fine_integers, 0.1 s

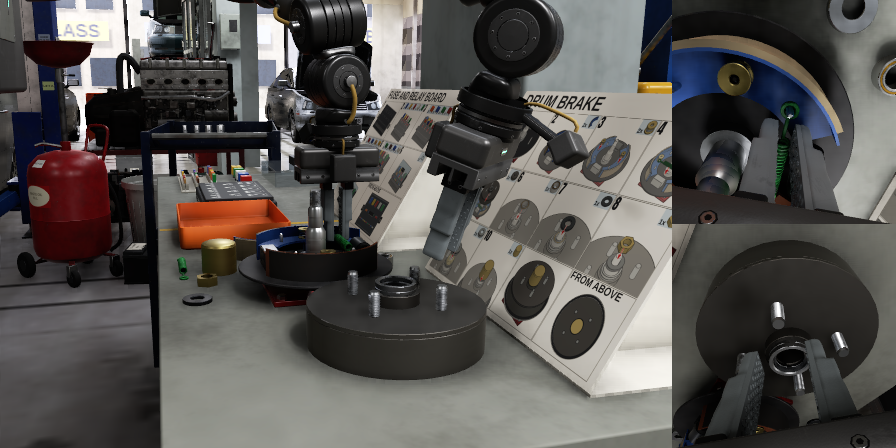R 573 -253 119, -22 22 -95, -72 -70 0, 32. L 541 31 70, 0 1 -100, 100 -2 0, 11. Camera 290 -846 274, 27 94 -21, 96 -27 0
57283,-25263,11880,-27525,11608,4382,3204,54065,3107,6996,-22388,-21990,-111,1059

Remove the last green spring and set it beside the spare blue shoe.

57280,-25267,11885,-27525,11608,4382,3204,54085,3097,8677,-22390,-21994,-111,0
